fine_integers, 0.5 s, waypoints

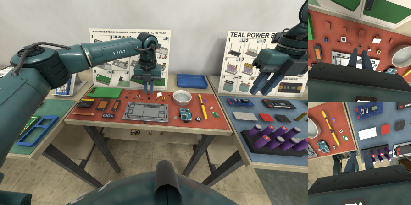R 434 -308 163, -1 1 -100, 0 -100 -1, 24. L 547 67 54, 0 0 -100, 0 -100 0, 14. Base. Camera 112 7 385, 73 6 -68, 8 -100 0
43438,-30795,16256,-31353,76,110,2365,54709,6674,5428,-31394,8,57,1448,0,0,0

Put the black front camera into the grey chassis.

43428,-30796,16262,-31352,74,106,2364,54713,6677,2259,-31388,53,33,1448,-1,-16,-2
